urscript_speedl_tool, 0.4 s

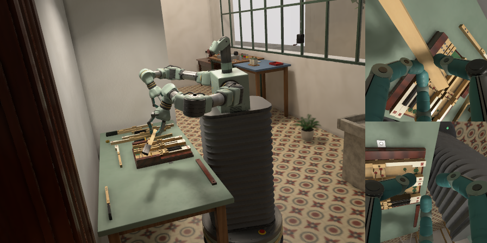R -188 529 1944, 37 93 -6, 92 -37 -15, 32, tips 0 -24 147, 20 12 147, -21 12 146. L -213 552 1525, -46 89 -2, -89 -46 3, 11, tips 0 19 145, 6 -9 141, -5 -9 141. Base. Camera 771, -4 31 95, 99 12 0

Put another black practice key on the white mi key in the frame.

speedl(in_tool([-0.093, 0.000, -0.014, -0.27, -0.41, 0.81]), a=5) # right
rq_move(198) # right
set_thumb([0.000, 0.000, 0.000]) # right
set_index([0.000, 0.000, 0.000]) # right
set_middle([0.000, 0.000, 0.000]) # right
speedl(in_tool([-0.138, -0.016, -0.017, -0.27, -0.49, 0.82]), a=5) # left
rq_move(234) # left
set_thumb([0.000, 0.000, 0.000]) # left
set_index([0.000, 0.000, 0.000]) # left
set_middle([0.000, 0.000, 0.000]) # left
set_base([0.000, 0.000, 0.000])
